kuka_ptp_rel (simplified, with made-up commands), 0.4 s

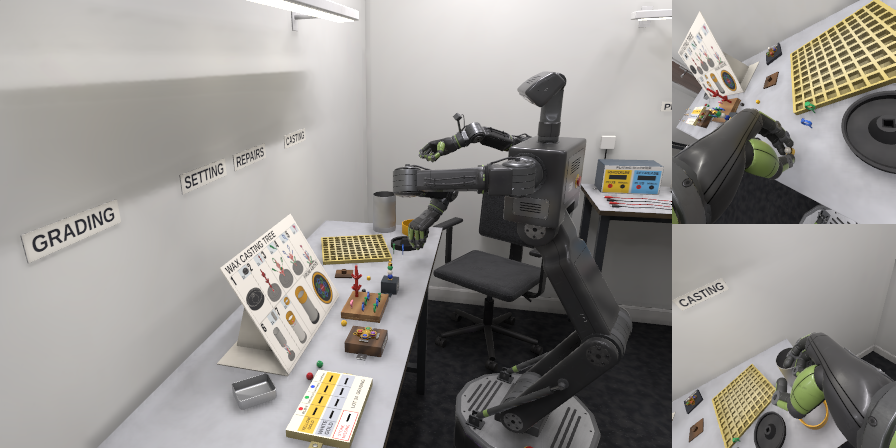R joints 78 56 -63 126 52 -60 114, 509 -98 320, 28 77 -57, 94 -35 -1, 8, tips 18 30 106, 18 64 107, 6 43 74, -10 40 66, -21 39 59. L joints 88 26 -110 119 62 -107 156, 394 150 56, 0 1 -100, -48 -88 -1, 5, tips 15 -35 124, 24 -58 125, 6 -53 125, -10 -41 61, -21 -40 55. Torso joints 454. Base. Camera -376 1607 697, 59 -74 -32, -79 -61 -3

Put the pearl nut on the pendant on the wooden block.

R: PTP_REL {A1 0.32, A2 -0.06, A3 0.13, A4 -0.05, A5 0.38, A6 -0.24, A7 -0.10}
L: PTP_REL {A1 3.64, A2 11.21, A3 -2.96, A4 8.19, A5 5.85, A6 -1.01, A7 10.11}
L: GRIP(0.0)
SET_torso({t1 -2.3})
